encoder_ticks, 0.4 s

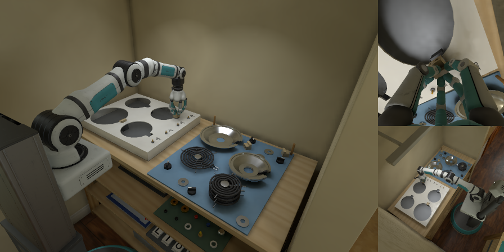R joints -1 67 42 1 70 94, 797 14 106, 0 1 -100, -6 -100 -1, 9, tips 0 -14 146, 23 -7 146, 7 9 146, -6 9 146, -23 -7 146. Torso joints 773. Base. Camera -262 -688 761, 74 43 -51, 51 -86 2
2039,2815,2529,2057,2848,3118,9,0,-14,146,23,-7,146,7,9,146,-6,9,146,-23,-7,146,773,0,0,2048

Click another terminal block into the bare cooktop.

2039,2821,2535,2057,2836,3118,0,0,1,138,4,-2,135,-1,-7,134,2,-8,134,-5,-2,136,773,0,0,2048
